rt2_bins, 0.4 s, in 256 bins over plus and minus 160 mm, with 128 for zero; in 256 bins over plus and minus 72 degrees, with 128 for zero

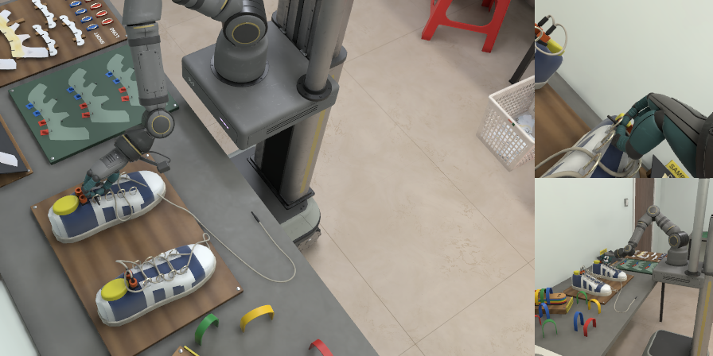R 543 153 920, 53 7 -85, 84 8 53, 0, tips 16 32 90, 16 45 91, 5 38 53. Base. Camera 723 892 2103, -38 -41 -83, -82 57 9

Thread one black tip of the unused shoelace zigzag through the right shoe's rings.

0 128 128 128 128 128 128 242 128 124 128 127 131 128 128 128 128 128 128 128
